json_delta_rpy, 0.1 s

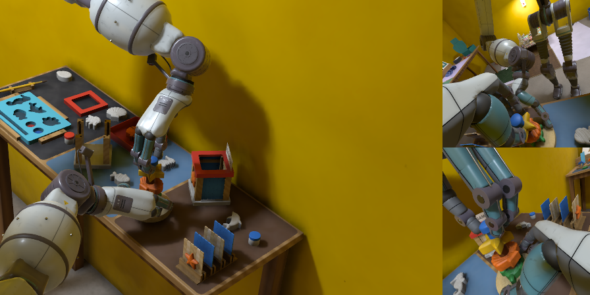R 628 74 31, 51 61 -60, 76 -65 -1, 50, tips 25 10 154, 23 105 155, 8 55 84. L 631 81 149, 0 1 -100, 72 69 0, 33, tips 21 -31 153, 34 -84 155, 9 -84 154. Base. Camera 205 -1217 1166, 34 74 -58, 93 -35 10

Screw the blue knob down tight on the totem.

{"right": {"grip": 0.29}, "left": {"grip": 0.26}}
